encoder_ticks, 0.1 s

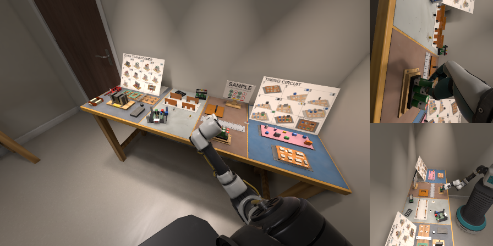R joints 11 26 116 -19 -85 -10, 447 -470 75, -7 -73 -68, 100 -10 0, 5, tips 16 32 125, 16 61 126, 7 45 63, -11 43 56, -22 42 51. Torso joints 286. Base. Head -30 38. Camera 106 -47 566, 63 -39 -67, -50 -87 4
2172,2342,3365,1837,1076,1935,5,16,32,125,16,61,126,7,45,63,-11,43,56,-22,42,51,286,0,0,2048,1707,2481

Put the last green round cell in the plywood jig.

2172,2343,3365,1838,1076,1935,0,17,42,123,17,51,123,7,45,63,-11,43,56,-21,41,51,286,0,0,2048,1708,2481
